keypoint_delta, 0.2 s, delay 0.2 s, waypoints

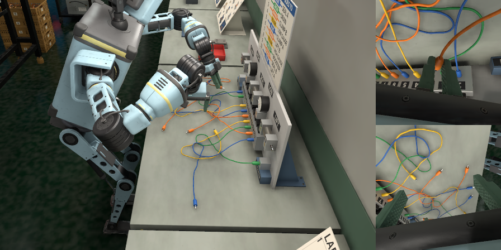R 19 675 997, 0 94 34, -100 -1 0, 110. L 171 811 1401, 42 87 -24, 49 1 87, 12. Base. Camera 912, 1 60 80, 100 -2 0

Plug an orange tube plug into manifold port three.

R500499499500499501500500501 L552515447502500538530500554 B500501500
